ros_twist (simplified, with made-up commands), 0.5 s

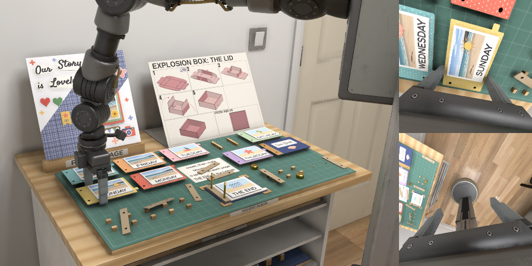R 305 -86 1318, 0 0 -100, 0 -100 0, 110. L 73 736 874, 0 0 -100, -64 -77 0, 93. Base. Camera -842 189 1448, 89 27 -37, 30 -95 3

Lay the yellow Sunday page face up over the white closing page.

right_twist: {linear: {x: 0.000, y: 0.000, z: 0.000}, angular: {x: 0.00, y: 0.00, z: 0.00}}
right_gripper: {position: 0.110}
left_twist: {linear: {x: 0.010, y: -0.024, z: 0.088}, angular: {x: 0.00, y: 0.00, z: 0.00}}
left_gripper: {position: 0.088}
cmd_vel: {linear: {x: 0.000, y: 0.000}, angular: {z: 0.000}}
